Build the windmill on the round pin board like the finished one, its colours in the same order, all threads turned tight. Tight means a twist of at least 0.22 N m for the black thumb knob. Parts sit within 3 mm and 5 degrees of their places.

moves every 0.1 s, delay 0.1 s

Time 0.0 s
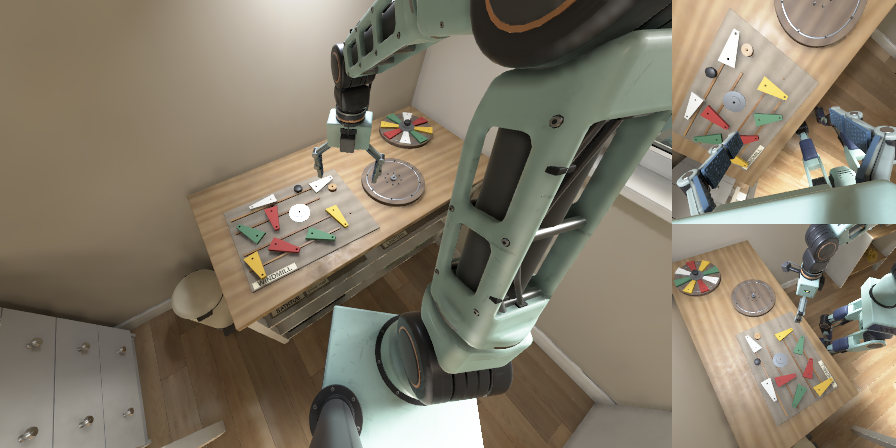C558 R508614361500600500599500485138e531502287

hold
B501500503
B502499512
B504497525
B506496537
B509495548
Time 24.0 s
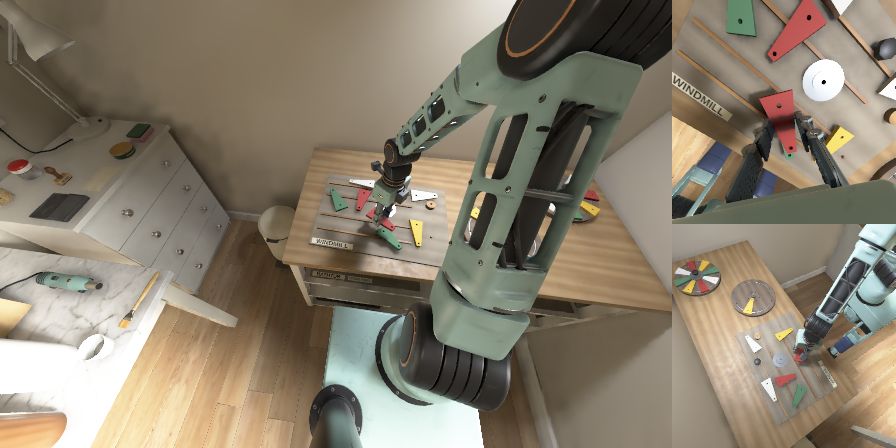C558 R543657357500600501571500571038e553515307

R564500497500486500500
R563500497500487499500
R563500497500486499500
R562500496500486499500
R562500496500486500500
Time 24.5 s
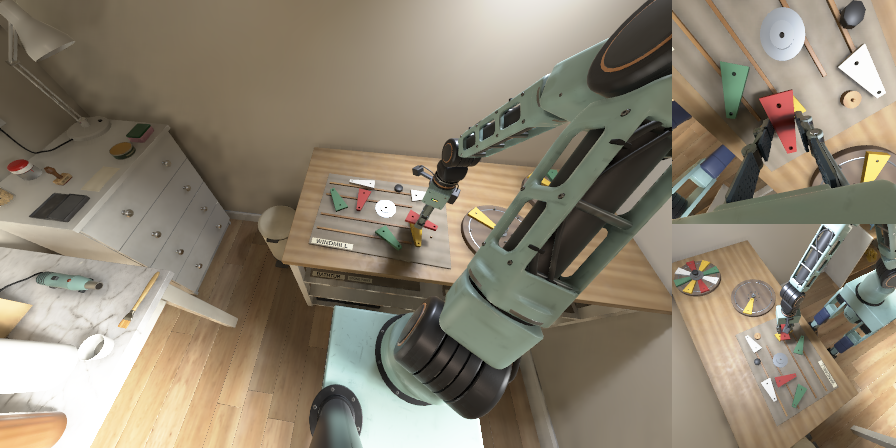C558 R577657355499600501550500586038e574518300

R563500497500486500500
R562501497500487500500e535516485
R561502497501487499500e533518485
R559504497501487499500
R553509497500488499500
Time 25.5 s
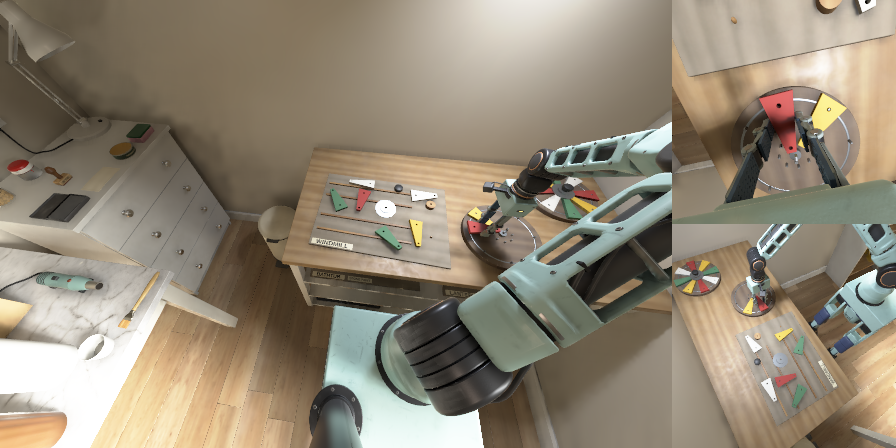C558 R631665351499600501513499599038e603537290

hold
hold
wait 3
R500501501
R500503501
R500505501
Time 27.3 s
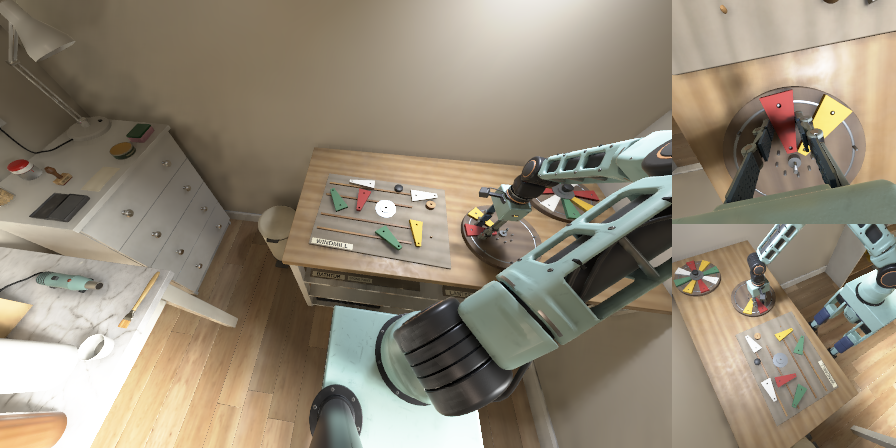C558 R631670352500600501512499599038e605540292

hold
hold
hold
R500488500
R497477501501501500503
R483471505501504500500
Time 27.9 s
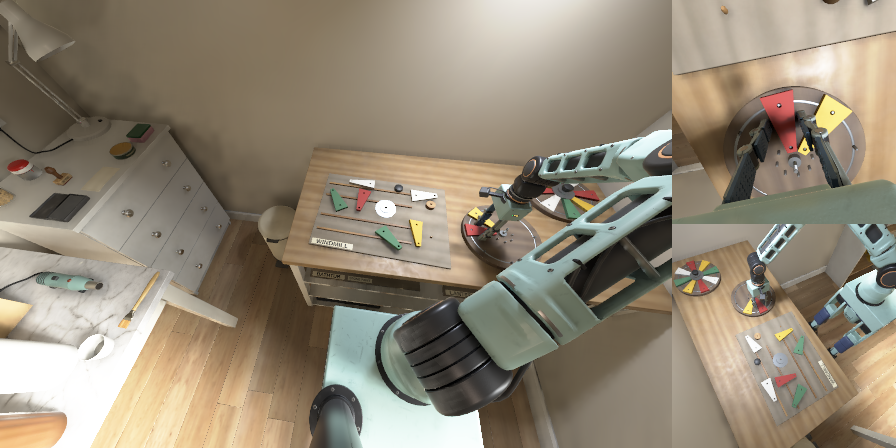C558 R631669352500600501512499599048e604539291

R466473509500508500500
R450483515500512500500
R442493518501514500500
R439499518501514500500
R439500517501514500500
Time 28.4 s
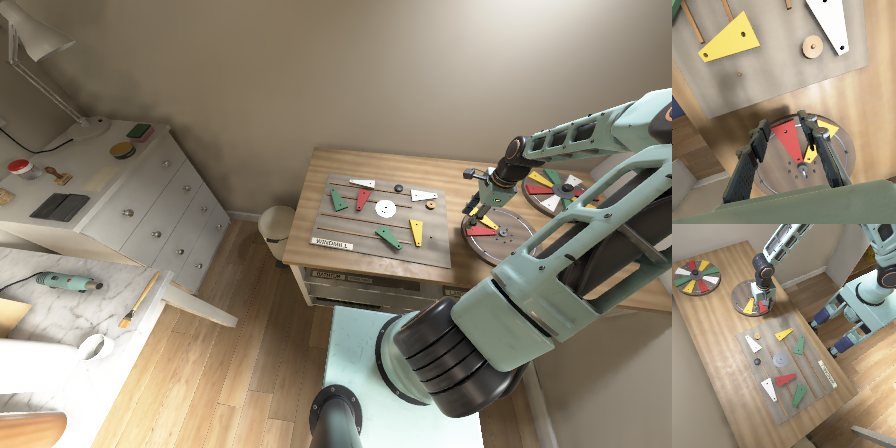C558 R611658358500600503529497596051e592527294

R439500518501515501500
R438499519501515501500
R439500518501515501500
R438500518502515501500
R438500518502515501500
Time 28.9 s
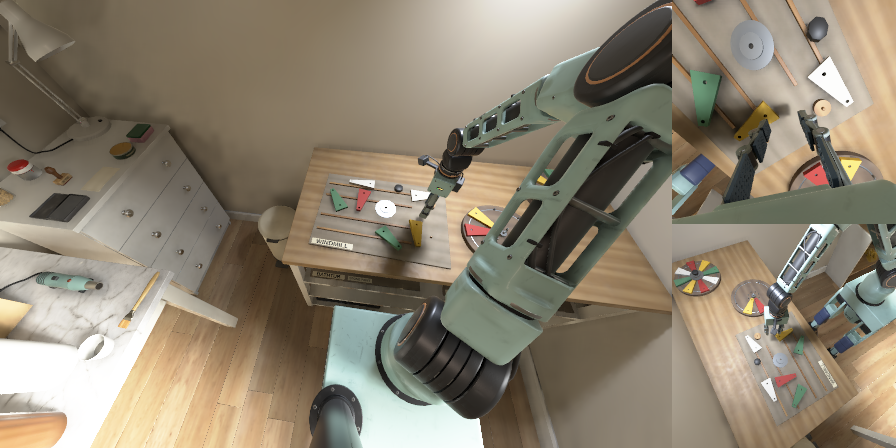C558 R578657368501600505554496584051e573522305

R438500519501515501500
R439500519501514500500
R439500518501514501500
R437499518502515501500
R439500518502515501500
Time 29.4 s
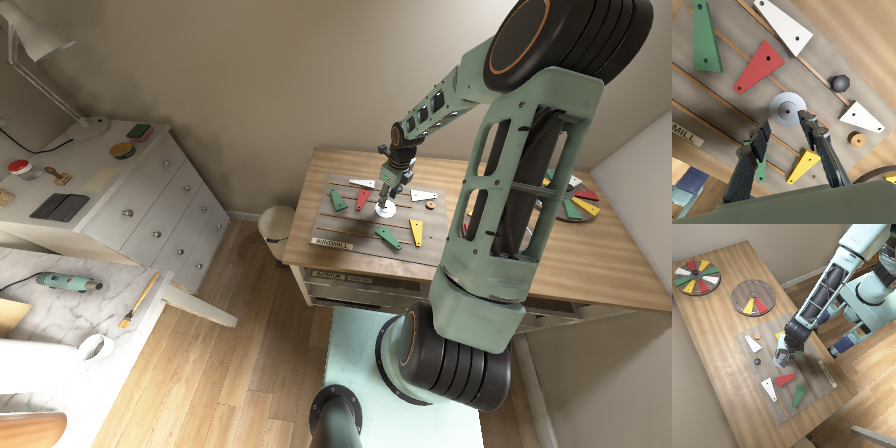C558 R544658378502600507575494566051e552522315

R438501518502514501500
R441501518502514501500
R446504516502513501500
R453507514501511501500
R468510510501507501500
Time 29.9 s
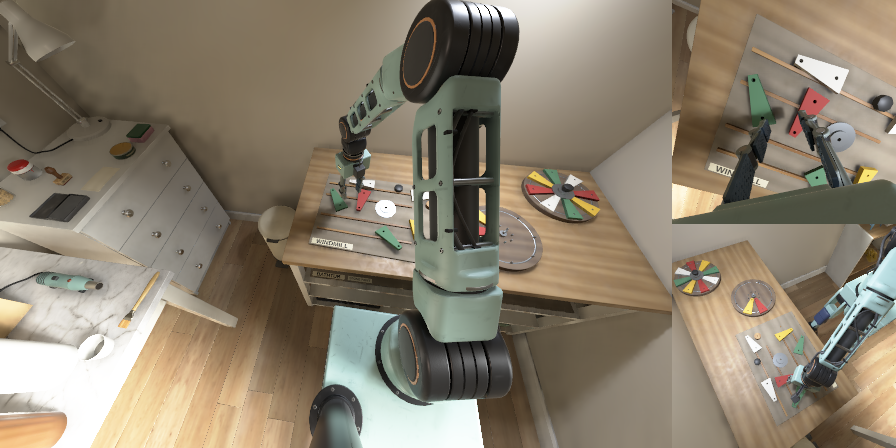C558 R512658388502600509590494544051e531527321

R482511506501504501500
R493508502501502501500
R498503501
R500500500
hold
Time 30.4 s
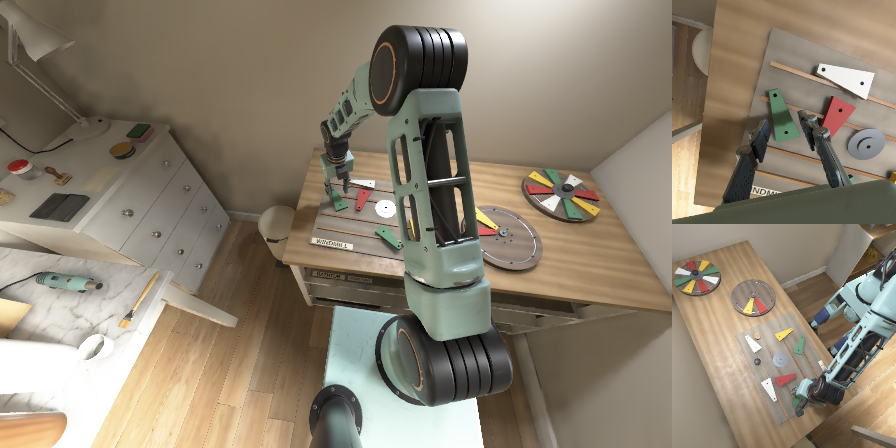C558 R502663391502600510593494536051e524532324

hold
hold
R499507499
R499514499
R499517499499500500500
R499515500
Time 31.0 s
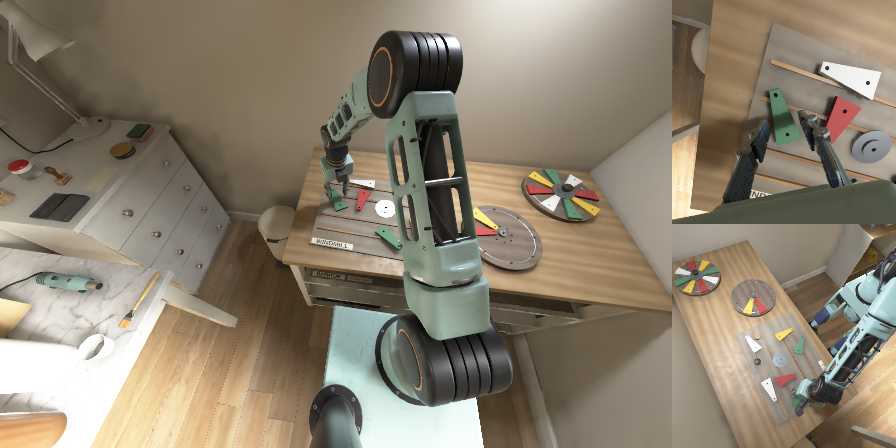C558 R502666391502600510593495537051e523533325

R500512500
R501510500
R500506501
hold
R500500500
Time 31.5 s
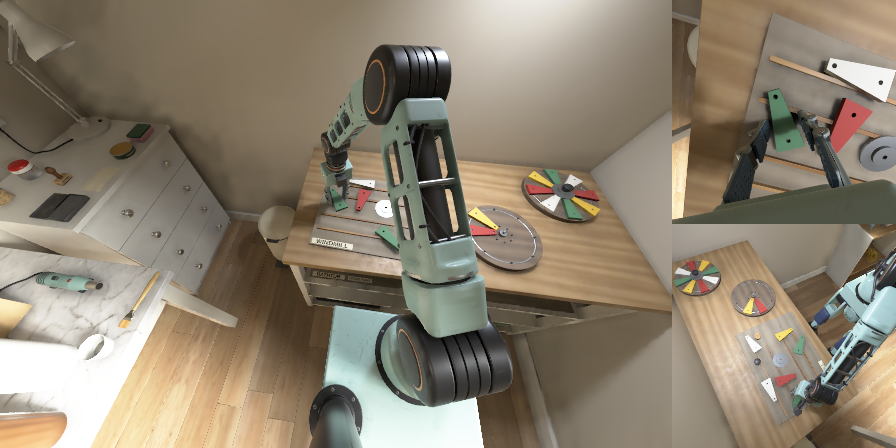C558 R501672391502600509593495537051e523538328

R501500499500500500481
hold
R500500500
hold
hold
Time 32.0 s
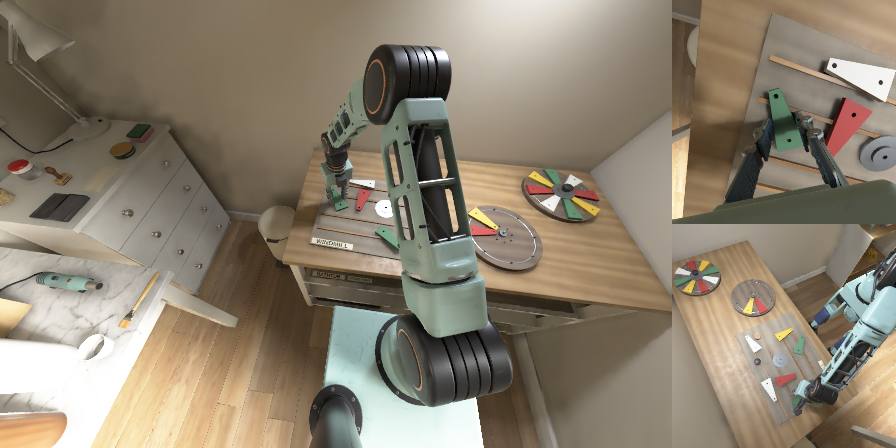C558 R501672391502600509593495537038e523538328

R500500500500500500492
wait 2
R500489500e507493497
R503477499e510485492
R514469494500501501500e514477486
R529469488499503501500
R544479482499504501500
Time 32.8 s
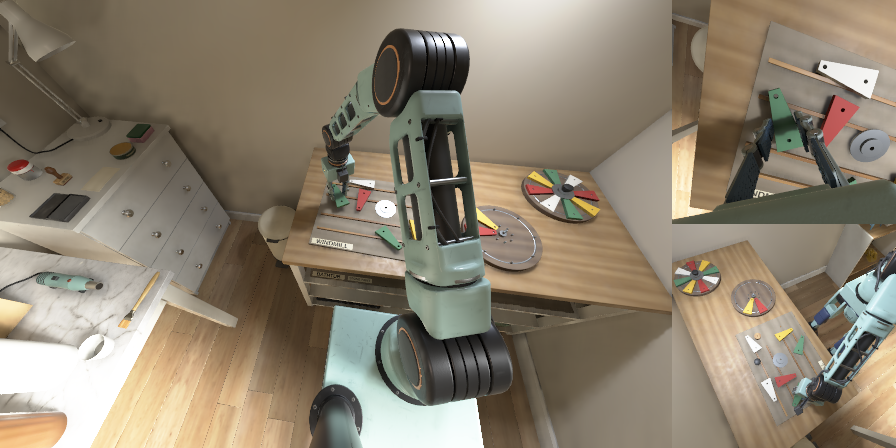C558 R504664390502600510593495536038e526532324

R555491477498505500500
R559498475498506500500
R559499476499506500500
R559500476499506501500
R559500476498506501500
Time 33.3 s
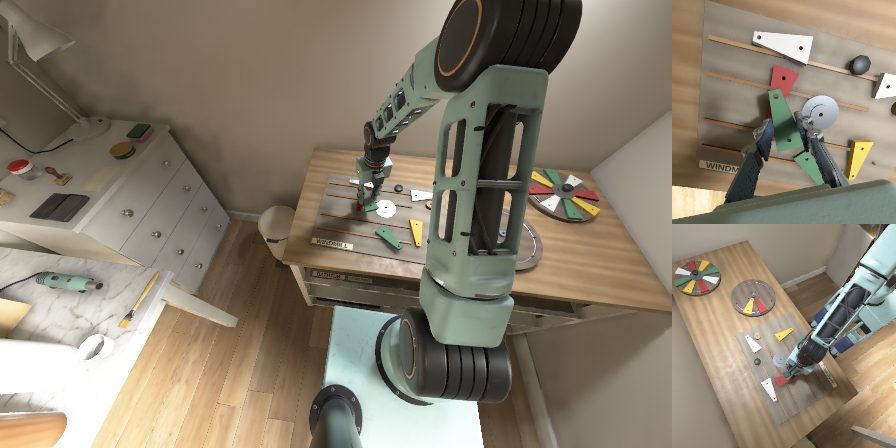C558 R532658378501600508596497527038e542521315

R559501475498506500500
R559500476499506500500
R559500476499506500500
R560500476499506500500
R559500475498506500500
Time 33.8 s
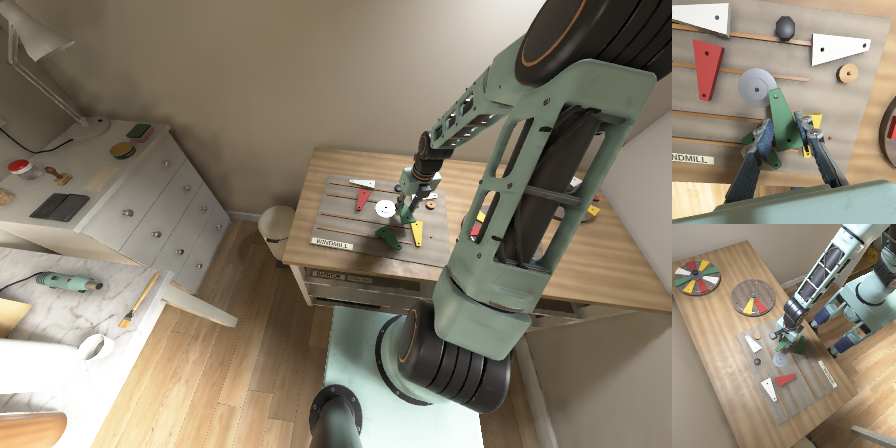C558 R565658365500600506599499516038e559517307

R559500476498506500500
R558500476499506500500
R559500476499506499500
R559500476499506499500
R559500476499506500500
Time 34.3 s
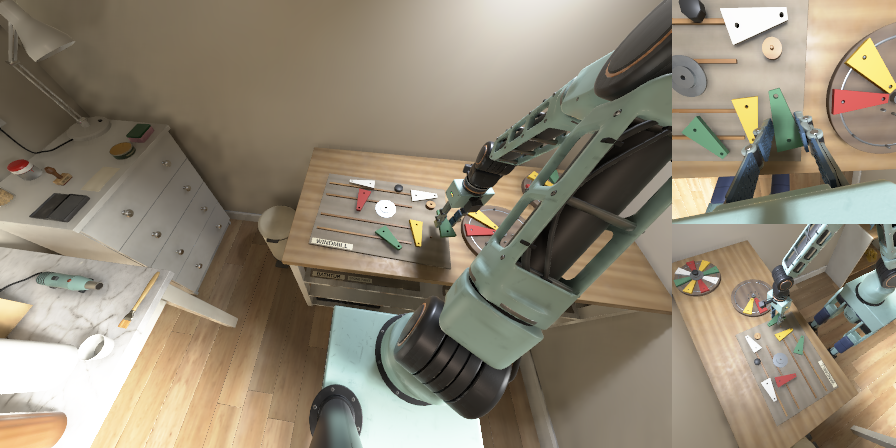C558 R597658351501600504600499505038e574517299

R559500476499506500500
R559500476499506500500
R558501477499506499500e527513485
R557503477499506499500e527515486
R550508479499505500500
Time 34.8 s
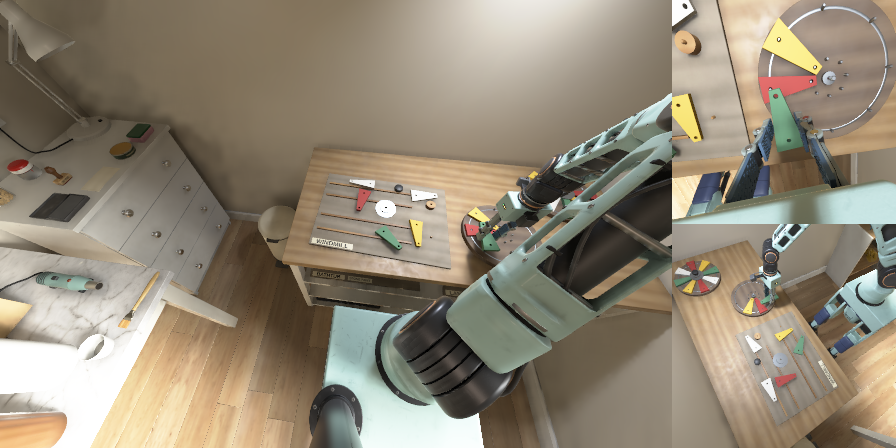C558 R629658338500600502600500494038e590523290

R542513483499504500500
R527516489500503499500
R514516495
R505510499500501499500
hold
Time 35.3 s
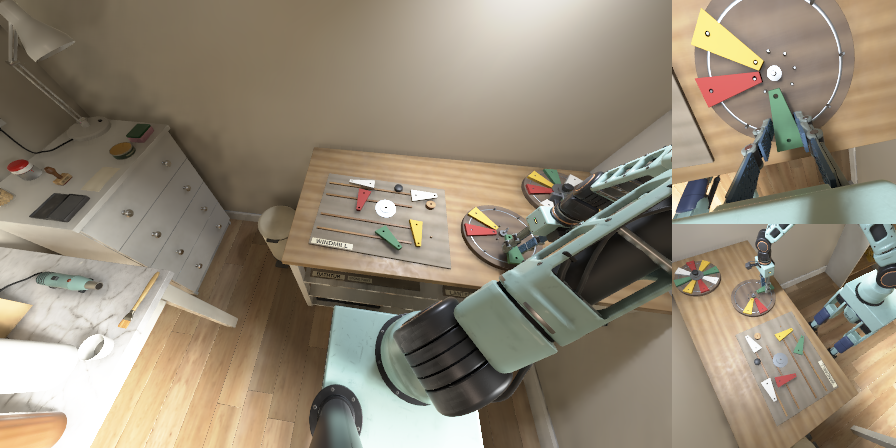C558 R648664329500600501599500487038e600532288

hold
hold
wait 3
R500501500
R500503499
R501505499
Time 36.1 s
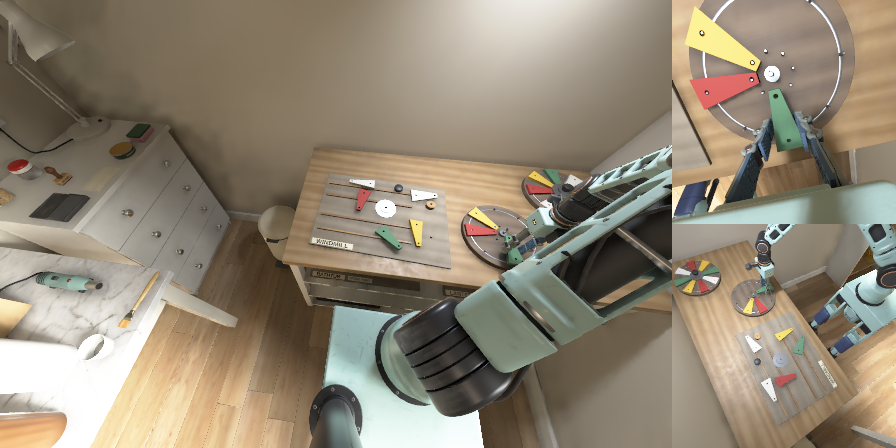C558 R648665330501600501599500486038e601532288

R501506499
R501506500
R500506500
R500505500
R500505500
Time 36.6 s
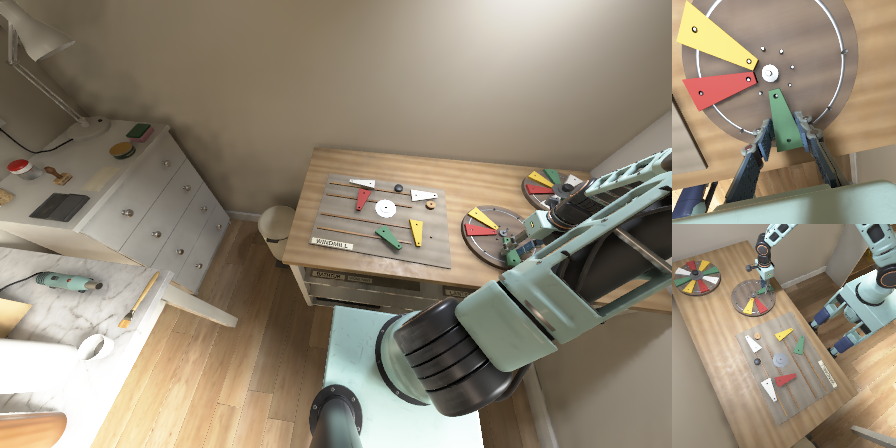C558 R648668329500600501599500486038e602534289

R500505500
hold
hold
R500500500500500500510
R500500500500500500509
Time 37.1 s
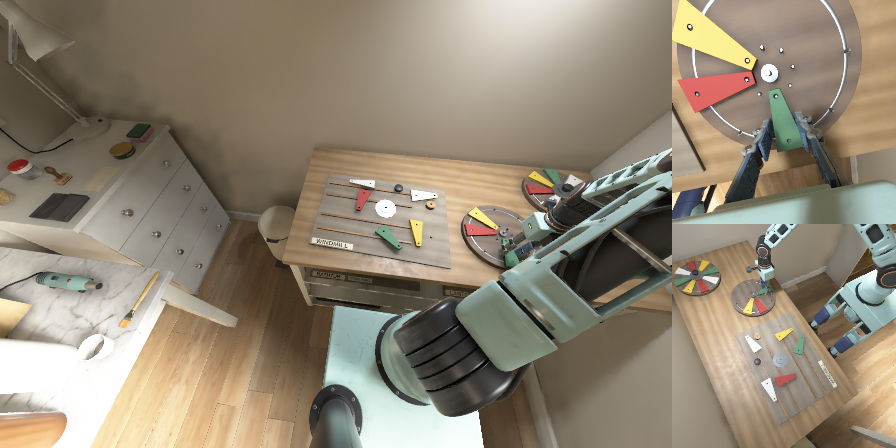C558 R648670329501600501599500486038e602535289

hold
hold
hold
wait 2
R500487500
R496475500499499500503
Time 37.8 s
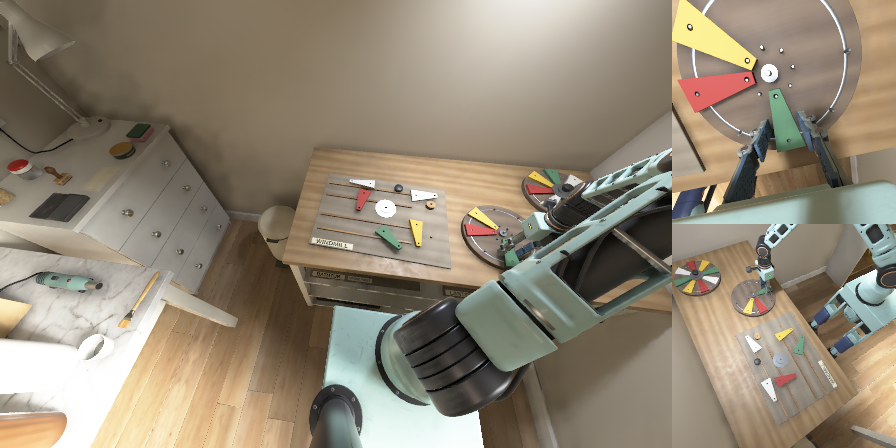C558 R648670329501600501599500486047e602535289

R478470503499495500500
R458474507498492500500
R443484510497489500500
R436495511497487501500
R432500511497486502500
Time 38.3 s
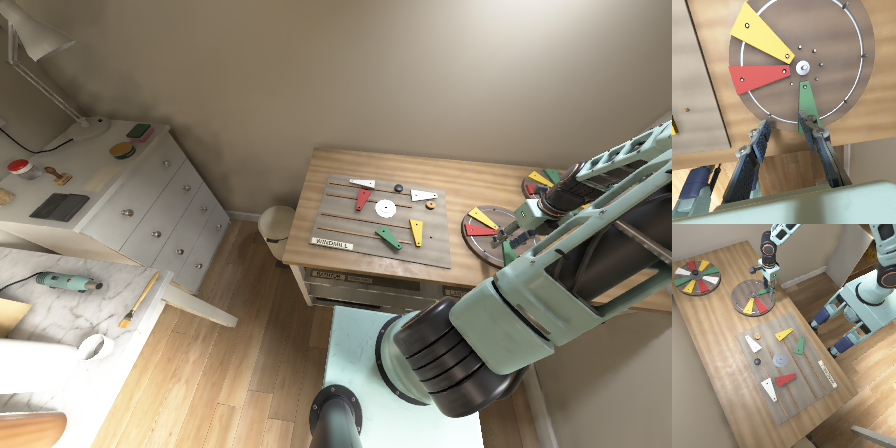C558 R633658332501600498600499497050e591523289

R432500511497486502500
R432500511497486502500
R433500511497486502500
R433500511497486502500
R432500511497487502500
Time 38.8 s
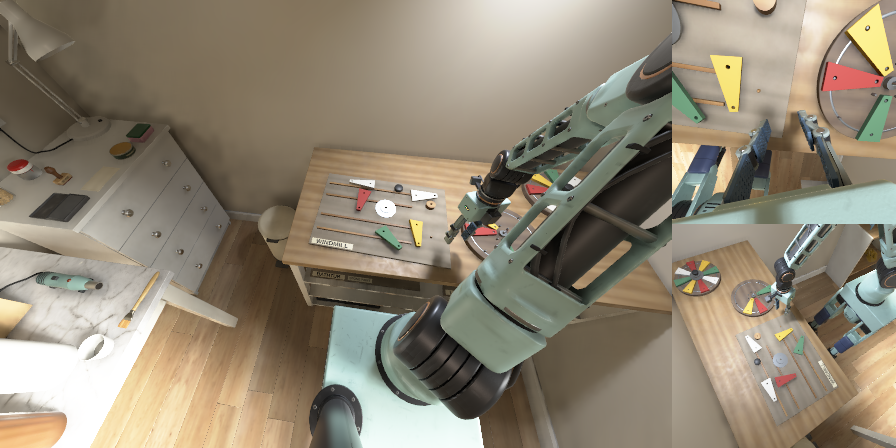C558 R596657338500600493597502524050e575516296

R433501511497487503500
R434502511497486503500
R439504510497487503500
R447506509497490502500
R464510506498493502500
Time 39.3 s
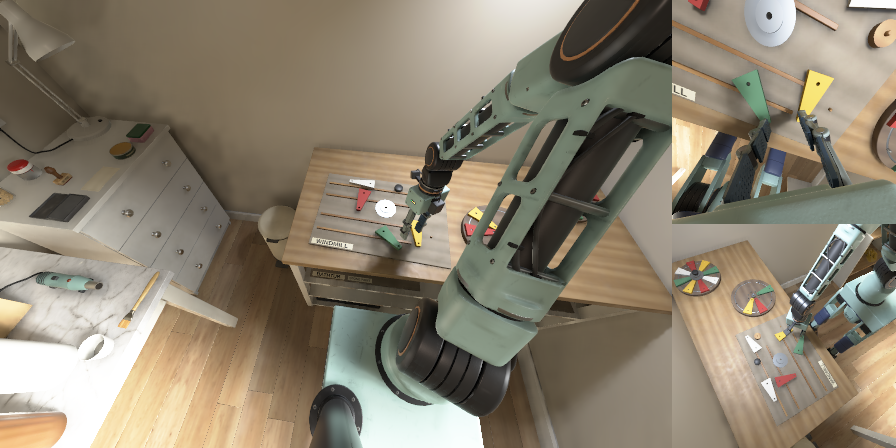C558 R560658344499599488588507547050e561515304

R478512504500495502500
R491508502
hold
R500500500
hold
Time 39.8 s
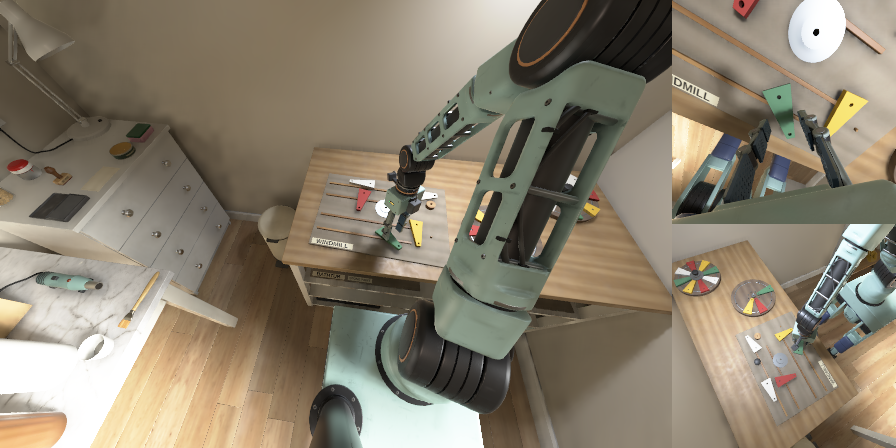C558 R549662347498599486584509554050e557518309

hold
hold
R500507501
R499514503
R499516503
R499514501500499501500
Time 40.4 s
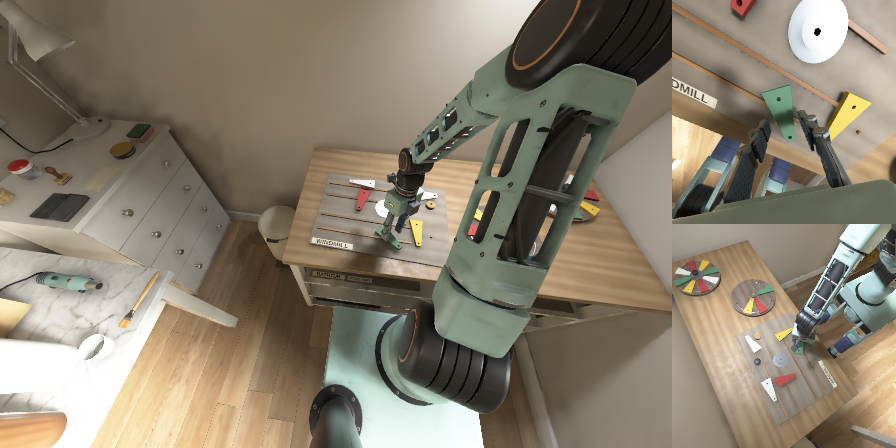C558 R548665347498599486584509554050e557520312

R499512499
R500510499
R500506499
hold
hold
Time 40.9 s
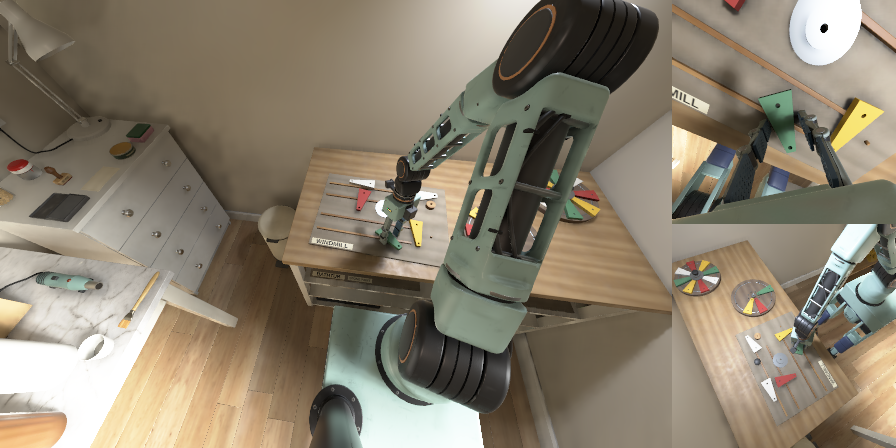C558 R548671347497599486583510554050e558524315

R500500500500500500482
hold
hold
hold
hold
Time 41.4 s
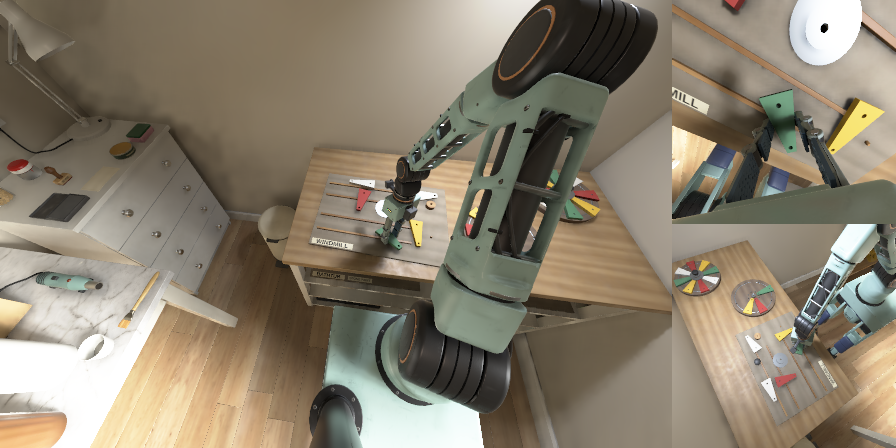C558 R548671347497599486583510554039e558524315

hold
R500500500500500500492
hold
hold
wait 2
R500488500
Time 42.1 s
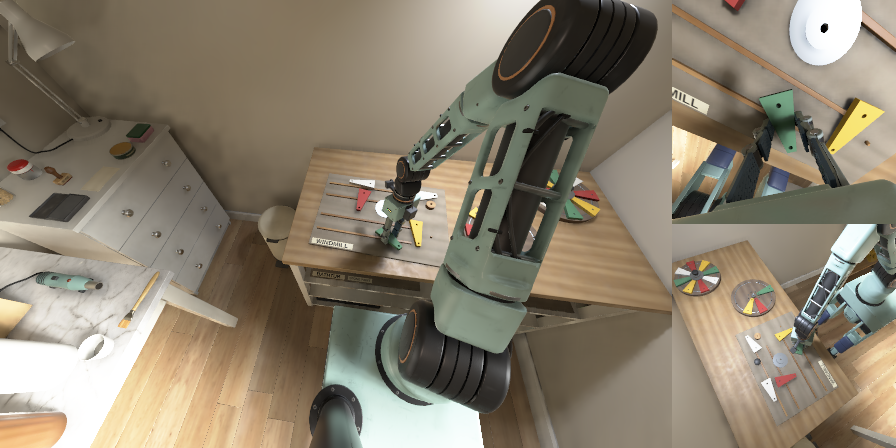C558 R548671347497599486583510554038e558524315

R503476501500501500500
R517469503501504499500
R534470507501507499500
R551480511501510499500
R561492513501512499500e528505492
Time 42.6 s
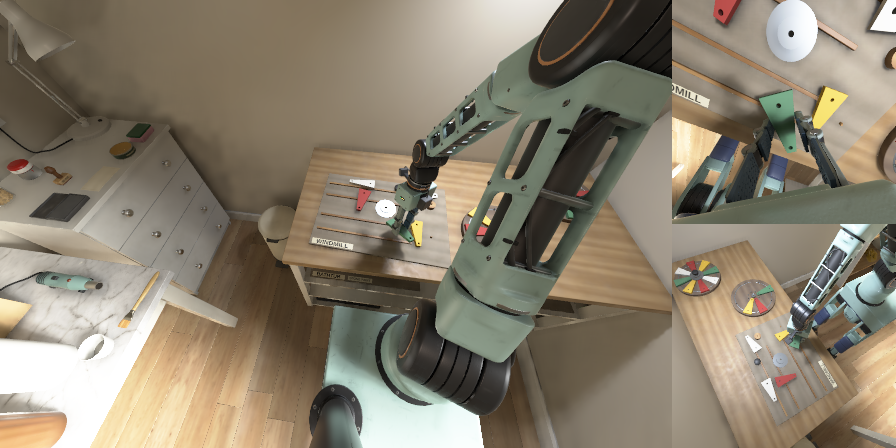C558 R558658349497599488587508548038e560517307

R565499514502512498500e529510497
R565500514502512498500
R564500514502512498500
R564500514503512498500
R565500515503513498500
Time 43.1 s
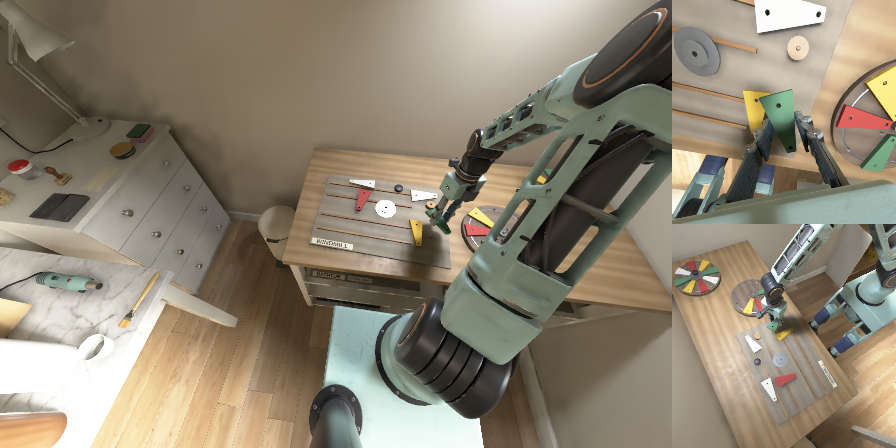C558 R594657356497600491596505527038e575522305

R564500515502512498500
R565500515502512498500
R565500515503513498500
R564501514503513498500
R562503514503512498500
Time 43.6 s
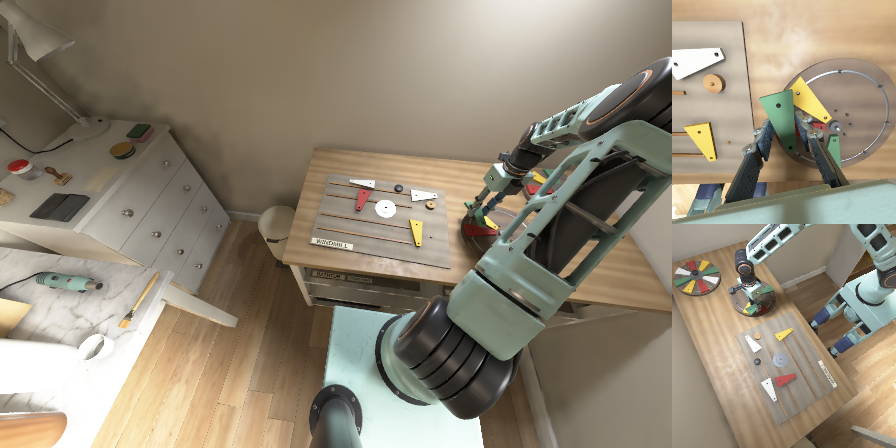C558 R629657364497600495600503503038e589535306

R555509513502510498500
R547514511502508498500
R530517508502506499500
R515517504501503499500
R505511502
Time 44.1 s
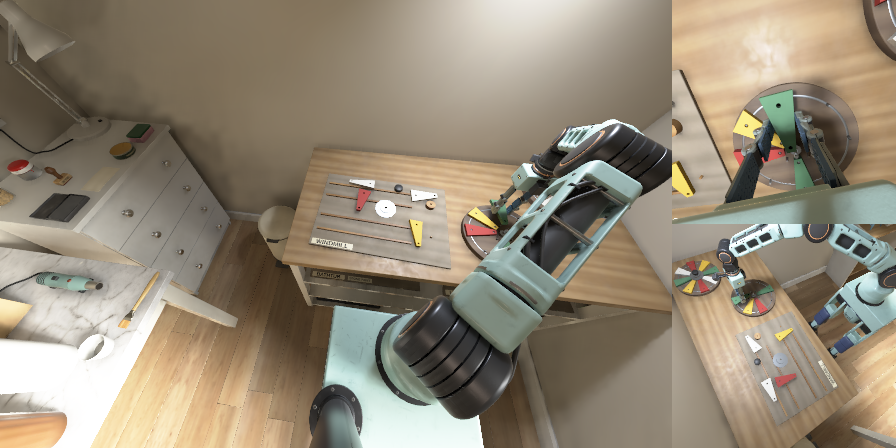C558 R653664368498600498599502487038e600556309

hold
hold
hold
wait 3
R500501500
R500503500
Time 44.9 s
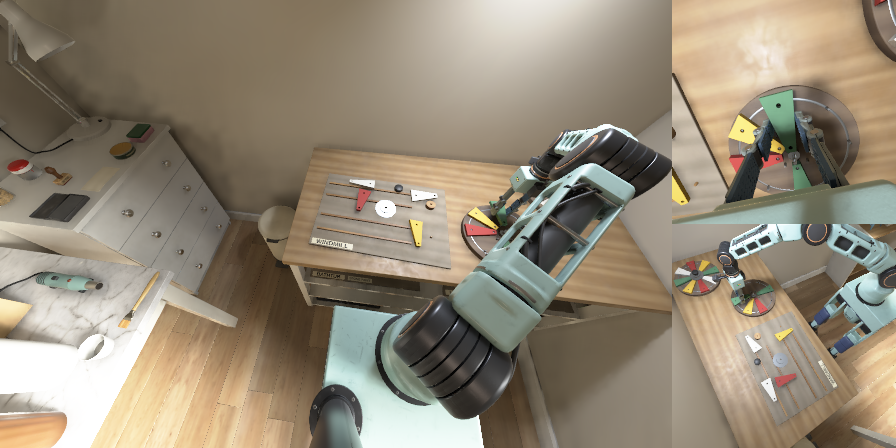C558 R654666369499600499599501487038e601559310

R500505500
R500506500
R499506500
R500506500
R500506500
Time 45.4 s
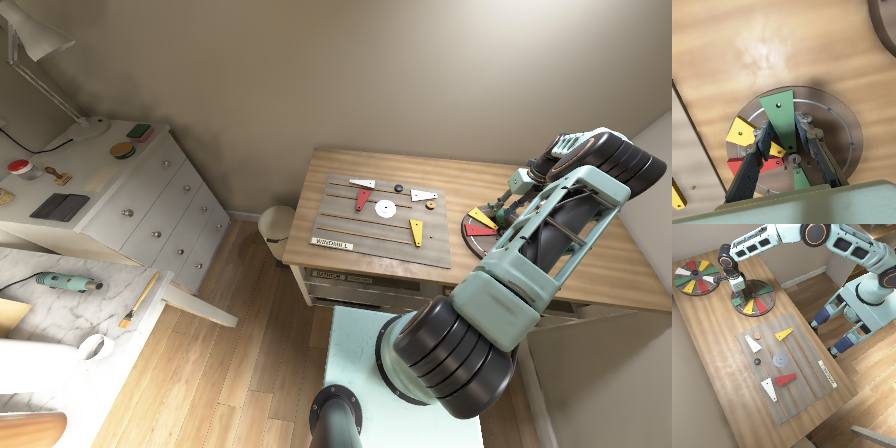C558 R654669369499600499599501487038e601560311

R500505500
R500505500
hold
R500502500
hold
hold
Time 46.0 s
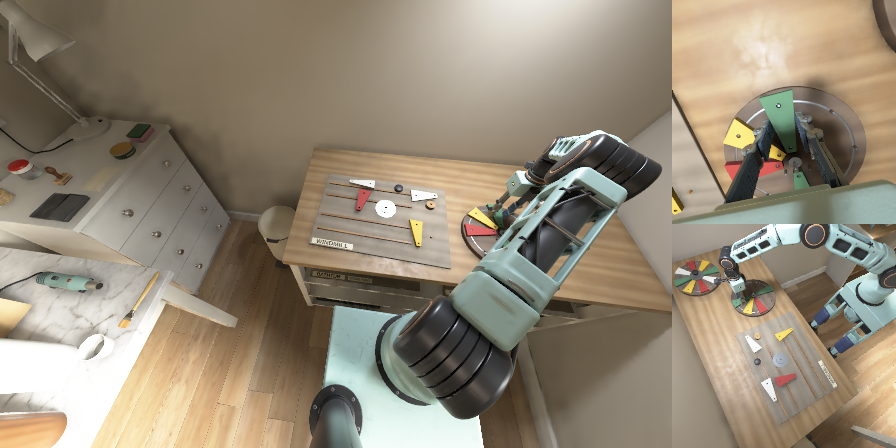C558 R654671369499600499599501487038e601561311

R500501500500500501510
hold
hold
hold
hold
R500488500
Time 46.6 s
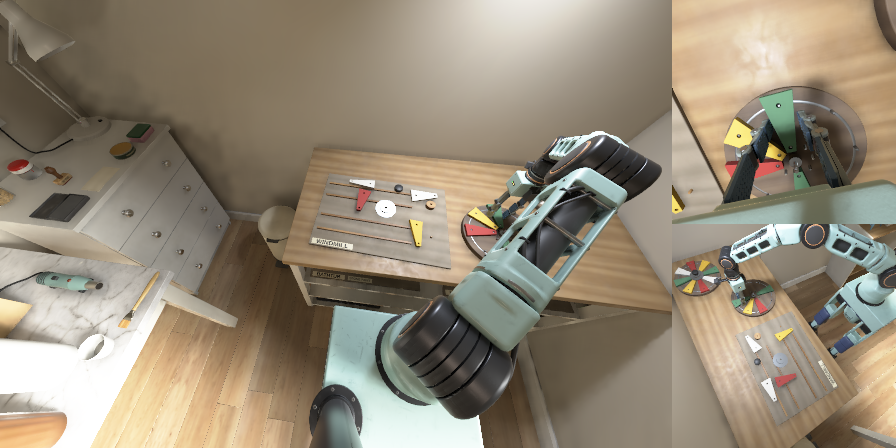C558 R654671369499600499599501487048e602562311

R497476500
R480469503500501500500
R460472506500502500503
R445482510500502500500
R437493510500503500500
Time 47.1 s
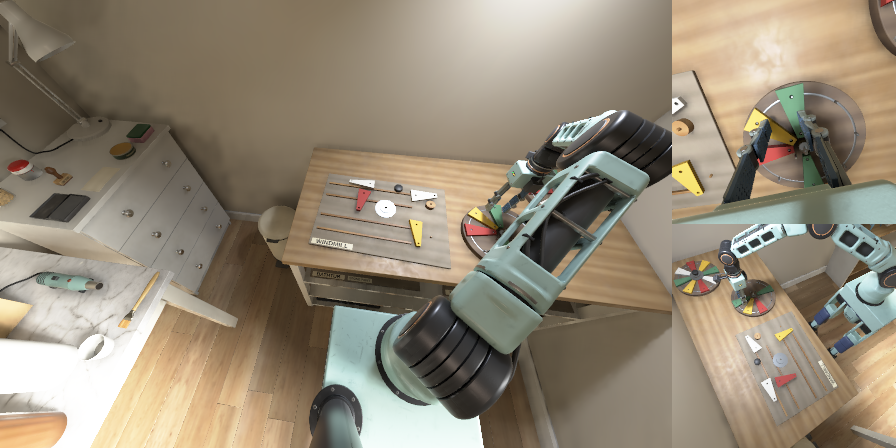C558 R645660370499600499599501486049e596549310

R433499510499503500500e471473506
R432500511500503500500
R434500511500503500500
R433500511500503500500
R433500511500503500500
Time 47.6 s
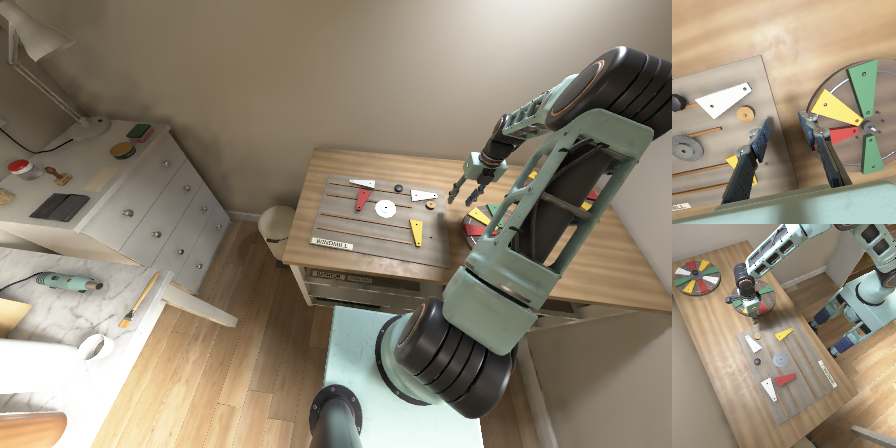C558 R610658376500600500598500481051e580534313

R432500510500504501500
R434500511500504501500
R433500512500503500500
R433500511500502500500
R433500510500503500500
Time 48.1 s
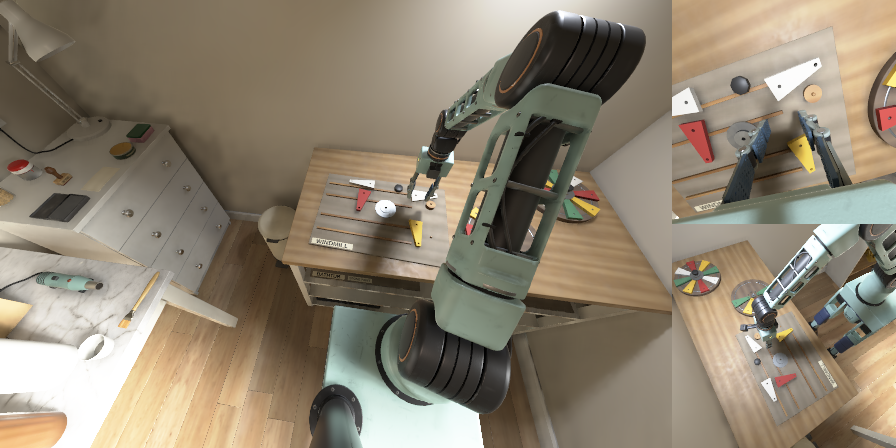C558 R573658383500600500597500474051e560528318

R434500511500503500500
R435501511500503500500
R440504510500503501500
R448507509500502501500
R464510506
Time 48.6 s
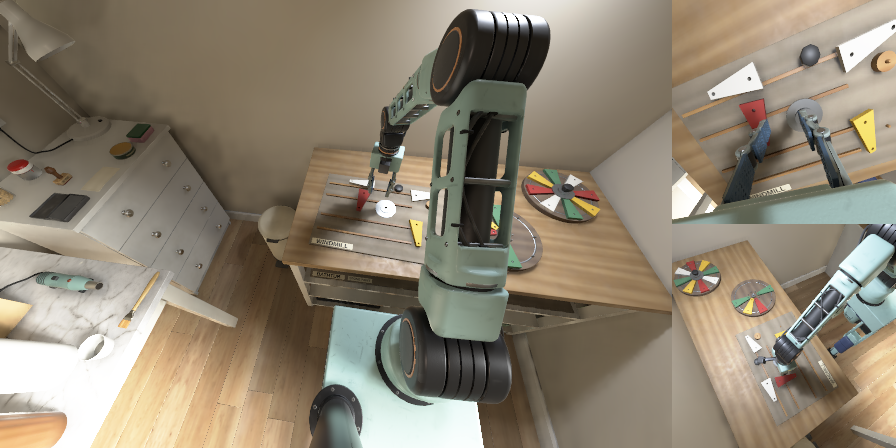C558 R538658389501600500595499469051e541529323

R478511504501501500500
R491508502
hold
hold
hold
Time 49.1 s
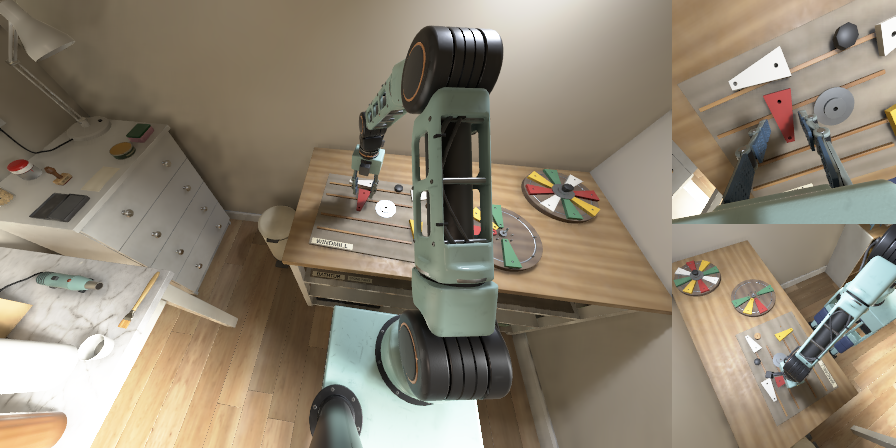C558 R527663391501600500595499468051e535533326

hold
R500507499500500501500
R500513499
R501516499
R500514499
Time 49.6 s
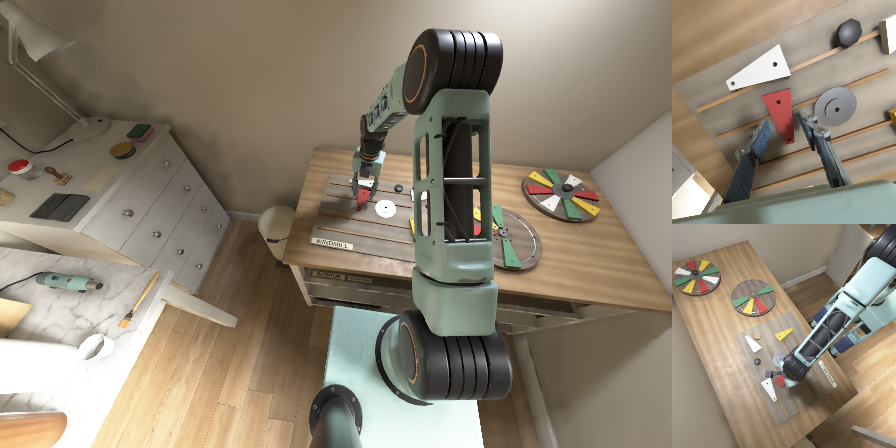C558 R527665390500600500595500467051e535534327

R500512500
R500511500
hold
R500502500
R500500500
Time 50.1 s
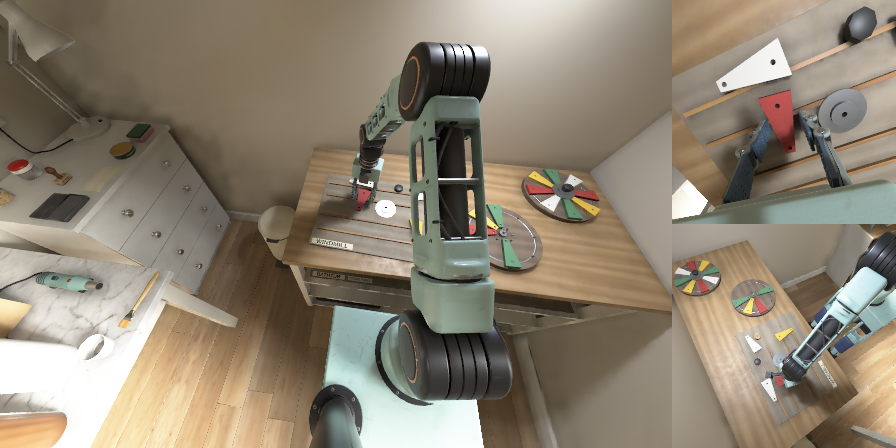C558 R527671390500600500595500468051e535537329

R500500500500500500481
hold
hold
hold
hold
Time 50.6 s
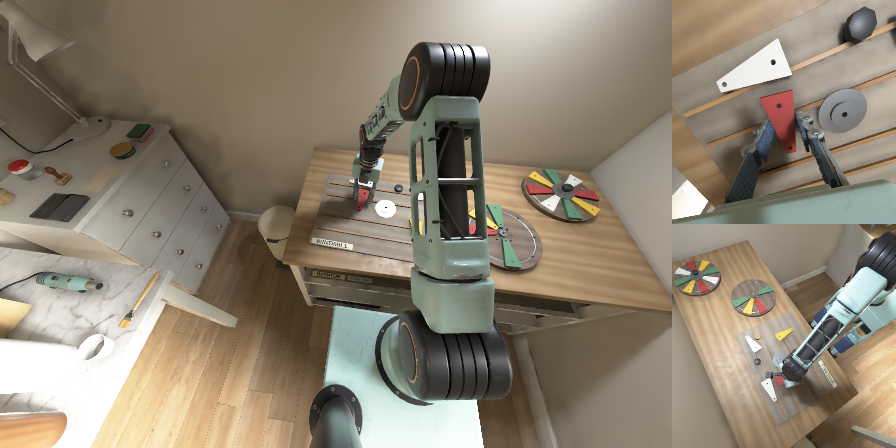C558 R527671390500600500595500468039e535537329

hold
R500500500500500500492
hold
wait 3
R500488500
R503476499500501500500
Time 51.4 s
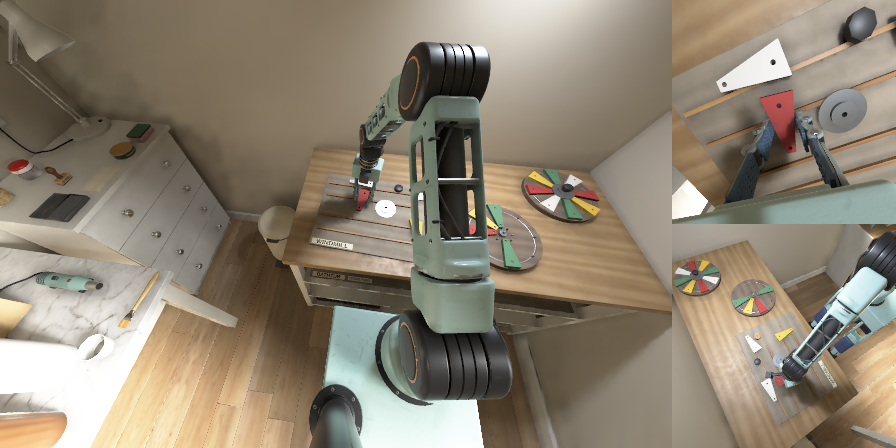C558 R527671390500600500595500468038e535537329

R517469495500505500500
R534471489500509500500
R550481485500513501500
R559492482499516501500
R563498482499517500500e530493490
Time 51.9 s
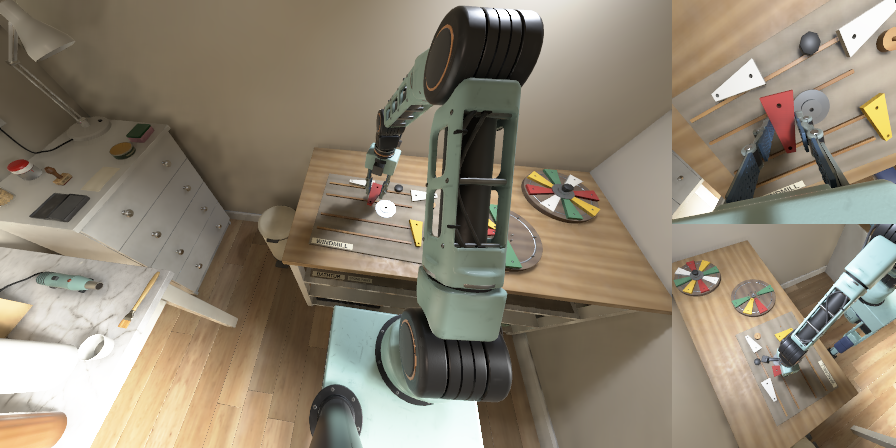C558 R540658386500600501590501456038e542527322

R563500481499517499500
R563500481500517499500
R563500481500517500500
R564500482500517500500
R564500482500517499500
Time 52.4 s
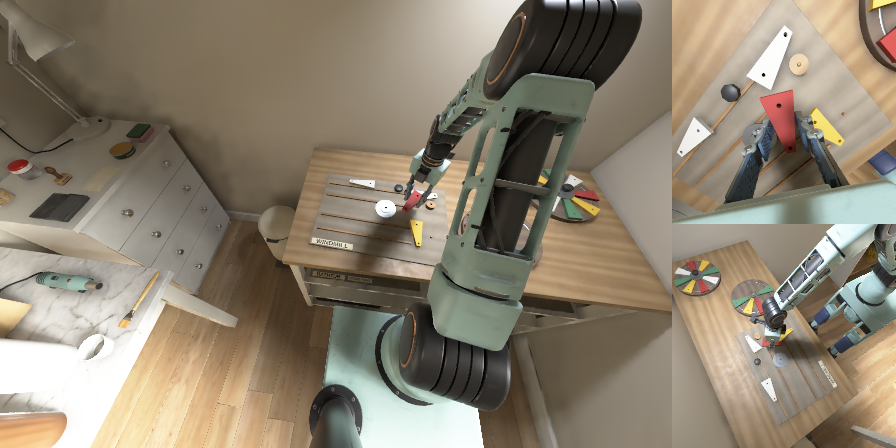C558 R575658376499600500571501430038e557524316

R563500481500517499500
R562500481500517500500
R563500481500517500500
R564500482500517499500
R563500482500517499500
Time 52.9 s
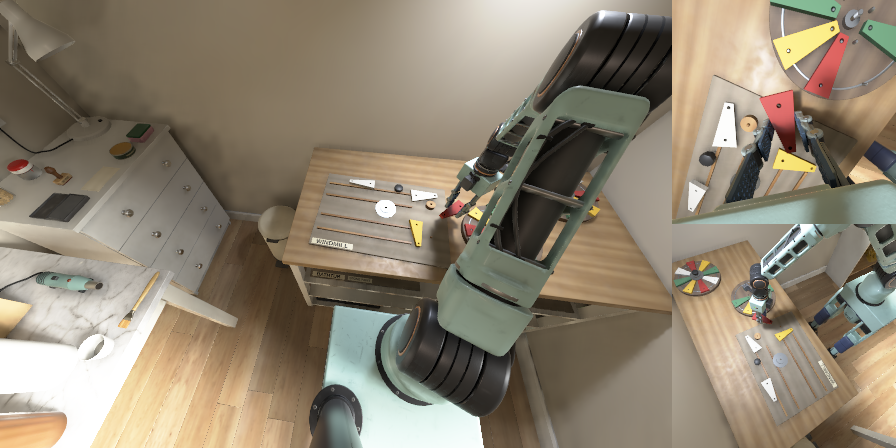C558 R609658365499600500545501411038e572527312

R563500482500517499500
R564500481500517499500
R562500482501517500500
R562500482501517500500
R560503483500516499500
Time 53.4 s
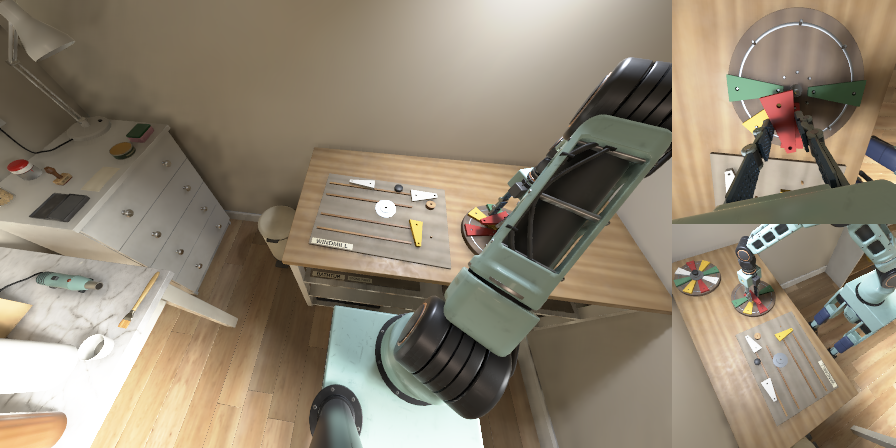C558 R644658354500600500514500401038e588536309

R554509485500514499500
R546514487500512499500
R530517491500508499500
R515517496501504499500
R505511500
